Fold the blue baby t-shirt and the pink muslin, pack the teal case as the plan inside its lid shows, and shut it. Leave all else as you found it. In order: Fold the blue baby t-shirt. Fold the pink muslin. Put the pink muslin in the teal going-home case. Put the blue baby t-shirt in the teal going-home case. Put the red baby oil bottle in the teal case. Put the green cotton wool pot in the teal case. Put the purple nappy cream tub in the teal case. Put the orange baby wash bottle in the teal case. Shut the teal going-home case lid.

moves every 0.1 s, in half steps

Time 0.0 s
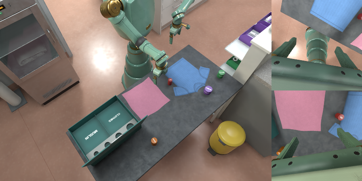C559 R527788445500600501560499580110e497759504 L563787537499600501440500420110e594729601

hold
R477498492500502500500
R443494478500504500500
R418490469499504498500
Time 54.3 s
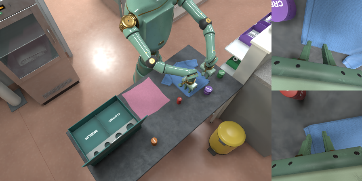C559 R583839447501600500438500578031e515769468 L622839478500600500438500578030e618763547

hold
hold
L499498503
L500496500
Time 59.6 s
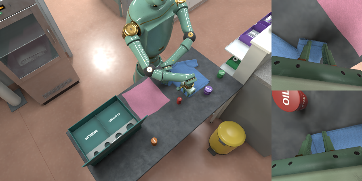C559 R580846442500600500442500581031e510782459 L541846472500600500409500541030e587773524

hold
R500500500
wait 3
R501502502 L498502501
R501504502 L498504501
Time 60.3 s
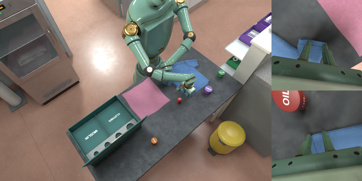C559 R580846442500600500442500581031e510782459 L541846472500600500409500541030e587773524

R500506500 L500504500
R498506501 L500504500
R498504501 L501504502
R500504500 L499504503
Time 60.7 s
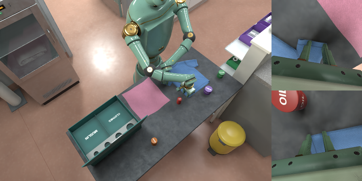C559 R580848442500600500442500581031e511783459 L541847472500600500409500541030e587774524

R500506500 L500506500
R501506502500500500496 L500506500500500500496
R499506503
R497506503500500500496 L500506500500500500496
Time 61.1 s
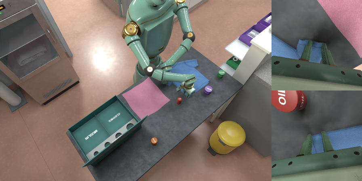C559 R580848442500600500442500581027e511783460 L541848472500600500409500541026e587774524

R495506504
R495506504500500500495 L501504502500500500495
R495506504
R496506506500500500496 L500504500500500500496
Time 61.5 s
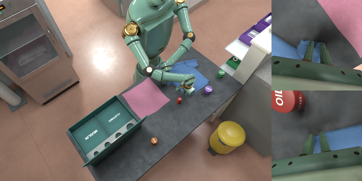C559 R580848443500600500442500581018e510784459 L541848472500600500409500541018e587774524

R496506506
R495506504501500502496 L501506502500500500496
R495506504
R495506504501500502497 L503504501502500499497
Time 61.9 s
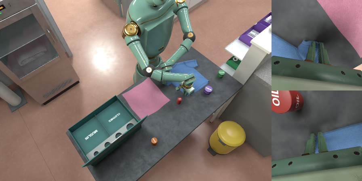C559 R579848444500600500442500581010e509784459 L541848472500600500409500541010e587774524

R493506505
R493506505500500500495 L500504500
R493506505 L500504500500500500500
R495506504
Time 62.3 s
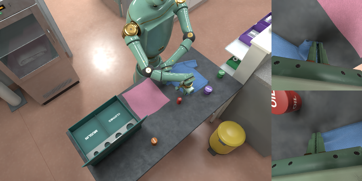C559 R578848445501600500442500581002e508784459 L541848472500600500409500541005e587774524

hold
R497506503
hold
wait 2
R499494503497500503500 L506480504497508503500
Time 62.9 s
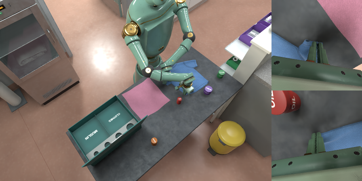C559 R578848445500600500442500582002e508784459 L541847472500600500409500541005e587774524

R502480504496500506500 L512458508494516507500
R505474507496500506500 L515450511492520508495
R507476506496498506500 L516456513492520508500
R505482507495498504500 L519462514492518508500
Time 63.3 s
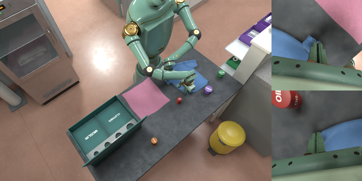C559 R579843446496600497441500581002e510782458 L544838474494600495416498554003e597770526

R507484506495500504500 L521466515492518508500
R507484506495500504500 L523470519492518508500
R509486507495500504500 L524472520492518508500
R509488507495500504500 L526476521492518508500
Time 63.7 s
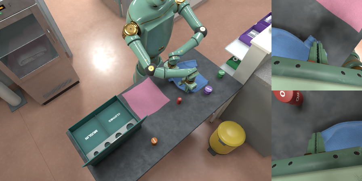C559 R581841447493600493441501581002e513780459 L550832478487599489424497564003e608768531

R509488507495500504500 L528480521492518506500
R510490509495500504500 L531484522492518506500
R510492509495500504500 L531486522492518506500
R510494509495500504500 L532488524492518506500
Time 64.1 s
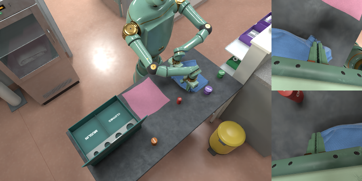C559 R583839449490599490441502581002e516778461 L556828482482597485433499574003e619769538

R510494509495500504500 L532494524489518505500
R510496509495500504500 L532498524489518505500
R511498511494500502500 L532500524489518505500
R510500509494500502500 L532502524492518506500
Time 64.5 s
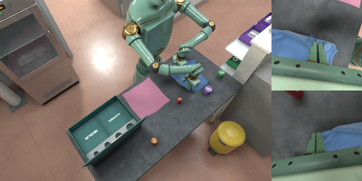C559 R585838451487598486441504581002e520777463 L563828487476595480443503582003e627771547

R510500509495500504500 L532506524489518505500
R510502509495500504500 L531510522489518505500
R509504507495500504500 L529516523489516505500
R509508507495500504500 L528518521488516503500
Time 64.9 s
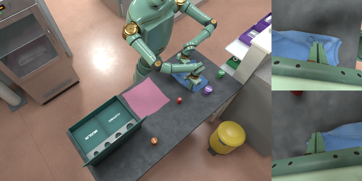C559 R587839452484597483441504581002e524777466 L569830492470592476453508588003e634775557

R509508507495500504500 L526520520486518504500
R508510508495500504500 L523524519486518504500
R507510506494500502500 L522528517488516503500
R506512504494500502500 L520532516488516503500
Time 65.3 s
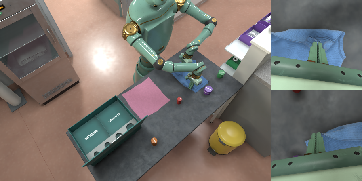C559 R589842453482596480441505581002e528777469 L574836495464589472464515592003e637780567

R506514504495500504500 L519536514486516504500
R504518505493500505500 L516542513486516502500
R504518505 L513546510486514502500
R502512504496500502500 L507530506490510502500
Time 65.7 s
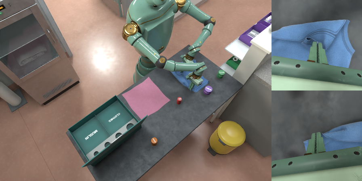C559 R590845454479595477441506581002e531779473 L577845498459585467474524594003e637786576

R501504502
hold
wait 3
R499500498
R499502498
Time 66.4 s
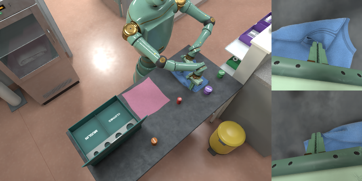C559 R590846454478595477441506580002e532779474 L577845498458585467475524594003e637787577

hold
hold
hold
R496492500 L497496499
R492484497499500503500 L497492497
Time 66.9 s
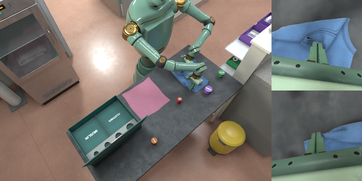C559 R590845454478595476441507580002e531779474 L577845498458585467475524594003e637787577

R488476492497500503500 L495486498498500501500
R485472491497500503500 L492482497497500503500
R485474491496500506500 L492480497
R485482491495500509500 L491482495497500503500
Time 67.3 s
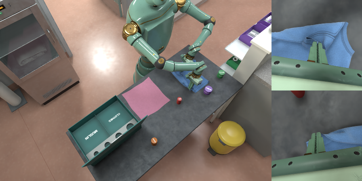C559 R587840452476594474441507580002e530777471 L576841497457584466474525593003e637786576

R485490491493500509500 L491490495497500503500
R486494488491502510500 L491496495496500506500
R489498489492500508500 L494502496
R493498494494500507500 L495504498497500503500
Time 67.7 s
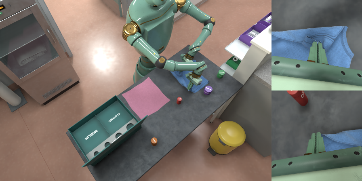C559 R585839450470590470440507580002e531776471 L575840496455582464473526593003e637787576

R495498498
hold
hold
R494504496504500494500
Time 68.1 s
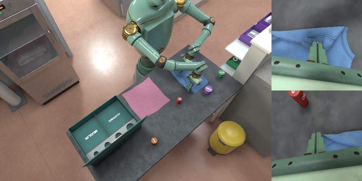C559 R584839449468589469440507580002e531776472 L574841495454581463473527592003e637787577

R491506493508500488500
R486510488515500483500
R484512487519498479500
R483514485520498476500
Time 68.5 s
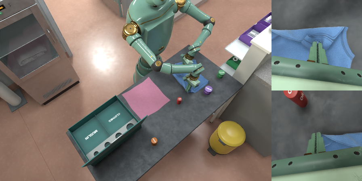C559 R582841447478595477441506580002e522778465 L574841496454581463473527593003e637787577

R482514484520500476500
R485518485523500477500
R489520485524500479500
R493518488520500485500
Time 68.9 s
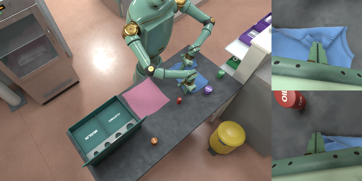C559 R579845444494600493441503581002e511782459 L574841495454581463473527592003e637787577

R494514492515500489515
R498508496508500494500
R502502495504500498514
R505496496
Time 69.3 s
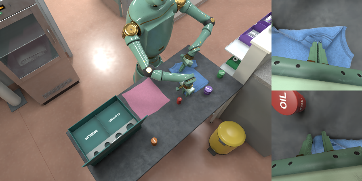C559 R579847442499600500442499581028e510783459 L574841495454581463473527593003e637787577

R503492497
R502484499499508498500
R502474499499516498500
R502470499500524500500
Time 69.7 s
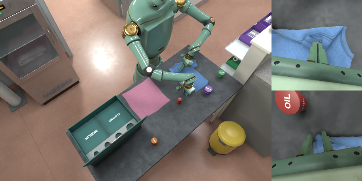C559 R579843442500600500446500584028e510782458 L574841495454581463473527593003e637787577

R502474499500532500500
R502484499498536501500
R502492499500536500500
R503498501500536500500
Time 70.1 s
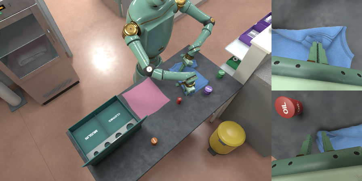C559 R580840441499600500468500595028e510780458 L574841495454581463473527593003e637787577

R503500501500536500500
R503500501500536500500
R503498501500534500497
R503498501499534498500
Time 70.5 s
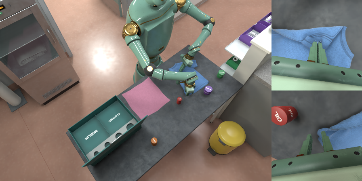C559 R580840441499600500491500600027e511779458 L574841495454581463473527593003e637787577

R503498501499536498500
R501498502500536500500
R503498501500536500500
R503498501500534500500
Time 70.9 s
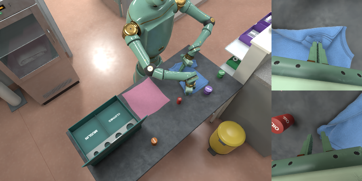C559 R581840442499600500520500598025e512779458 L574841495454581463473527593003e637787577

R503498501500534500500e503490497
R503498501500536500500
R503498501499536498500
R503498503499536498500
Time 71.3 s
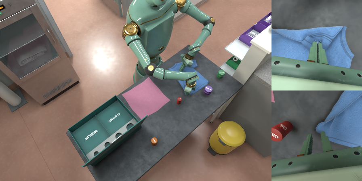C559 R582840442499600500545500589025e512777458 L574841495454581463473527593003e637788577

R501498502498534501500
R503498501500534500500
R503498501500534500497
R502498499500536500500
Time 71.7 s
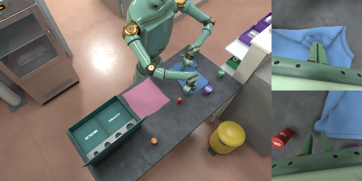C559 R583840442499600500566500575021e513777458 L574841495454581463473527593003e637787577

R501500502499534498500
R501500502499528498500
R500500500500520500500
R500498500500510500500
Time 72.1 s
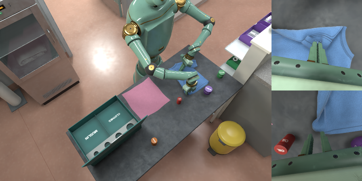C559 R583840442499600500579500561022e513777458 L574841495454581463473527593003e637787577

R501498502500504500500
hold
hold
R495502504
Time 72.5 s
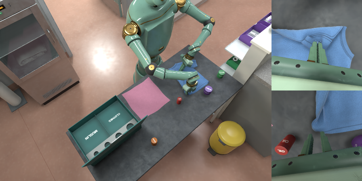C559 R583840442499600500581501558022e514777458 L574841495454581463473527593003e637788577

R493506509
R490512513
R491518515
R494524511
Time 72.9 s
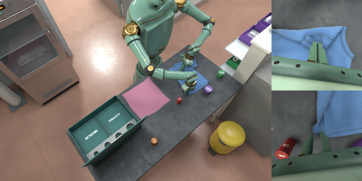C559 R581842444499600500581501558022e511778457 L574841495454581463473527593003e637788577

R496526506
R498522501
R500516500
hold
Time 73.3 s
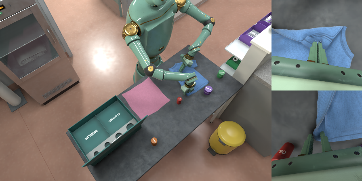C559 R581847445499600500581501558022e512781459 L574841495454581463473527593003e637787577

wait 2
R498500501
hold
R498502501
hold
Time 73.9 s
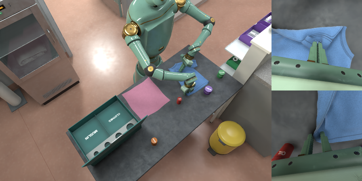C559 R581847445499600500581501558022e511781459 L574841495454581463473527593003e637788577

R500502500
R500502500
hold
R501504502500500500496
hold
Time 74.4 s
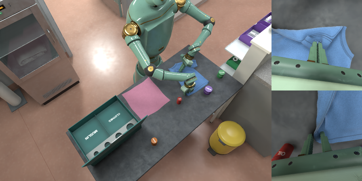C559 R581848445499600500581500558018e512781459 L574841496454581463473527593003e637787577

R502502504500500500496
R503504503
R503504503500500500496
R502504504
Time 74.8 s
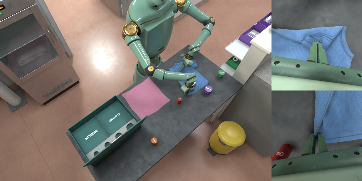C559 R582848445500600500581500558010e512781459 L574841496454581463473527593003e637788577

R502504504500500500497
R503504503
R503502503
R503502503
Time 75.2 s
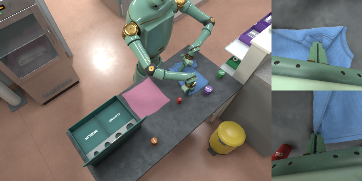C559 R582848446500600500581500558004e513781460 L574841496454581463473527593003e637788577

R502504504
hold
hold
hold
R503490503498500501500 L500500500
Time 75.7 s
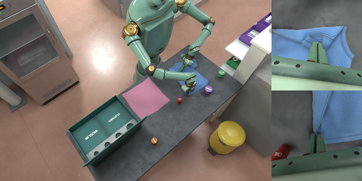C559 R583848446500600500581500558004e513781460 L574841496454581463473527593003e637788577

R507478506 L503502501
R509474507496500502500 L503502501
R509478507497500503495 L501502502
R510482509497500503500 L501504502
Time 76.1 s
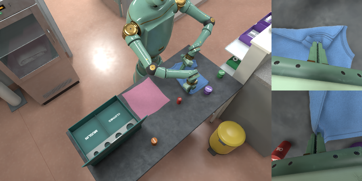C559 R585843447498600498581503558003e515779460 L574841496454581463473527593003e637788577

R512484508 L503506503
R513488510496500502500 L503504503
R513490510496500502500 L503502501
R515494509496500502500 L503504501
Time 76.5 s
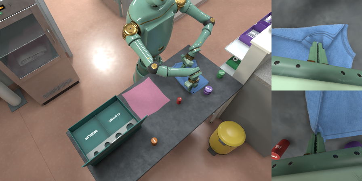C559 R587841449497600496581505558003e518778461 L575842496454581463473527593003e637788578

R515498509496500502500 L503504501
R515502511496500502500 L503504503
R513504510496500502500 L502504504
R511506511496500502500 L501504502
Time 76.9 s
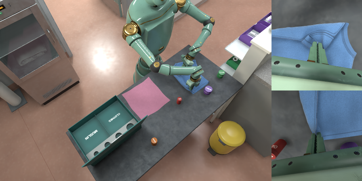C559 R591842451495600493581508558003e522777464 L576843496454581463473527592003e637788578

R509510507496500502500 L501504502
R509516505496500502500 L501504502
R506518504496500502500
R504512505 L501500502
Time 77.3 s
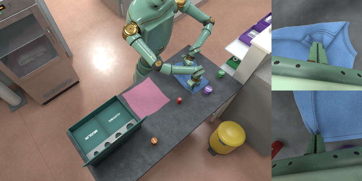C559 R592845452494599491581510558003e525778467 L576844496454581463473527592003e637789579

R501504502
L500500500
hold
R500498500500500500514 L498500501500500500515
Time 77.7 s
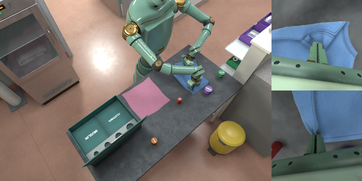C559 R592845452494599491581510558003e525778467 L576844496454581463473527592003e637789579

R501498502504500498508 L498500501500500500508
R504500505505500496510 L500500500500502500525
R510500509506500493500
R514500512505498491500 L500498500
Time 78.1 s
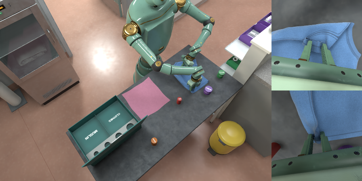C559 R594845454498600494581505558022e525779467 L576844496454581464473527593028e637789578

R517500515505498491500 L499498503
R517502515506500493500 L502496504
R518500516 L505488507503498497500
R518500518 L511478511506496493500
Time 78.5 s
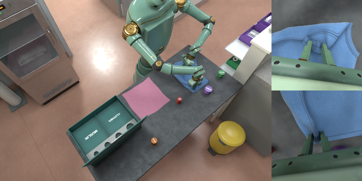C559 R598846457501600497581501558022e526779468 L577842497455582464473526593028e637788579

R521498519 L520462516513492490500
R520494516 L526452521519488488500
R515480515 L536446528521488487500
R507464517 L543446534520488485500
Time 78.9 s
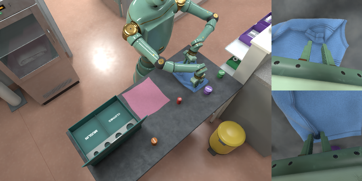C559 R601843460501600497581501558022e530778471 L584833502465589472468517593028e642779578

R494446522503494501500 L549446540522486484500
R481436527506488504503 L553452543523482482500
R471430534506484504500 L556456546525482481500
R467430540503482503503 L553462545525482481500
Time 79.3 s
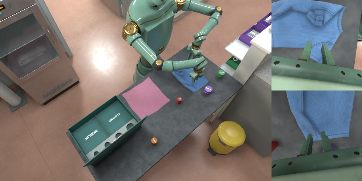C559 R597830466500600500576500565027e526774466 L595823511480596483458507590028e646766580

R467442540501480502500 L549468538523482482500
R473458533501482502500 L539476531519482483500
R484478518501488502500 L523488519511488489500
hold
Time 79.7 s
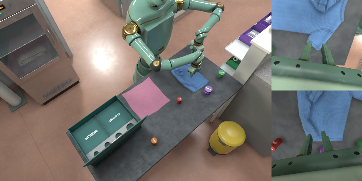C559 R593822471500600500568500573027e522771461 L601819517490599492449502586028e647758580

L501498502
hold
hold
hold
R495500504 L509502496502494499500
